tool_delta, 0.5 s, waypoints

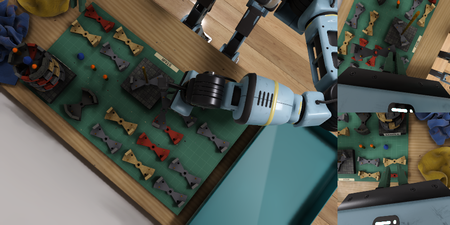R -285 919 502, -20 90 -38, -88 0 47, 18. L 5 909 219, -39 90 19, 45 1 90, 7. Base. Camera 1080, -1 98 18, 100 1 0

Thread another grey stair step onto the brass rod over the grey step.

R500500500 L542528484482500538493 B500500500
